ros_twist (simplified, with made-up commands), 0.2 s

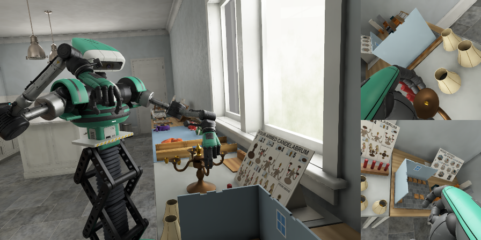R 436 -335 463, -1 0 -100, 98 18 -1, 40, tips 15 9 117, 15 85 118, 6 43 74, -10 40 66, -22 39 59. L 594 47 178, -1 -1 -100, -50 87 0, 52, tips 15 -11 124, 24 -78 125, 7 -78 125, -10 -43 56, -22 -41 51. Base. Camera 1044 -833 538, -54 83 -16, 84 54 -8

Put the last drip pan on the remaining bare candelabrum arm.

right_twist: {linear: {x: 0.000, y: 0.000, z: 0.000}, angular: {x: 0.00, y: 0.00, z: 0.00}}
right_gripper: {position: 0.041}
right_thumb: {thumb_x: 0.000, thumb_y: 0.000, thumb_z: 0.000}
right_index: {index_x: 0.000, index_y: 0.000, index_z: 0.000}
right_middle: {middle_x: 0.000, middle_y: 0.000, middle_z: 0.000}
right_ring: {ring_x: 0.000, ring_y: 0.000, ring_z: 0.000}
right_little: {little_x: 0.000, little_y: 0.000, little_z: 0.000}
left_twist: {linear: {x: 0.000, y: 0.000, z: 0.000}, angular: {x: 0.00, y: 0.00, z: 0.00}}
left_gripper: {position: 0.057}
left_thumb: {thumb_x: -0.001, thumb_y: 0.013, thumb_z: 0.000}
left_index: {index_x: 0.001, index_y: -0.007, index_z: 0.000}
left_middle: {middle_x: 0.000, middle_y: -0.011, middle_z: 0.000}
left_ring: {ring_x: 0.000, ring_y: 0.000, ring_z: 0.000}
left_little: {little_x: 0.000, little_y: 0.000, little_z: 0.000}
cmd_vel: {linear: {x: 0.000, y: 0.000}, angular: {z: 0.00}}
